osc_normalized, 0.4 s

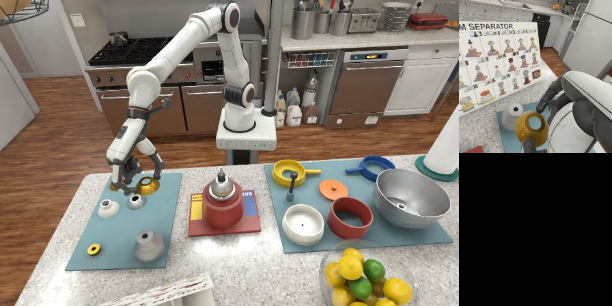R 670 -240 1116, 19 28 -94, 81 -59 -1, 36, tips 23 27 163, 22 105 163, 9 63 94, -14 60 83, -31 58 76. Base. Camera 1152 64 1653, -76 -9 -64, -9 100 -3

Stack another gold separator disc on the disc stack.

[-0.155, 0.581, 0.217, 0.000, 0.000, 0.000, 0.69, 0.003, 0.013, -0.003, 0.003, -0.019, -0.006, 0.000, 0.000, -0.014, 0.003, 0.003, -0.014, -0.001, 0.002, -0.007, 0.000, 0.000, 0.000]
